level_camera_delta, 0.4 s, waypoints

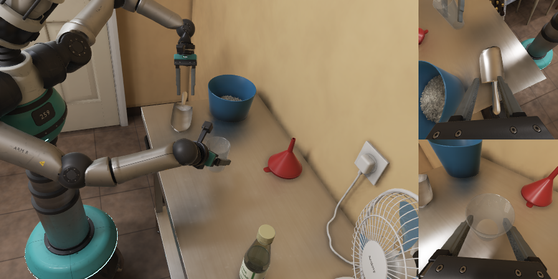R 84 741 752, 44 65 62, 81 0 -59, 70. L -33 698 1042, 6 85 -53, -99 10 5, 42. Camera 1634, 5 66 75, 100 -8 0

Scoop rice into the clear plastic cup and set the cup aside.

R503478491500508500494 L492515517500497503500
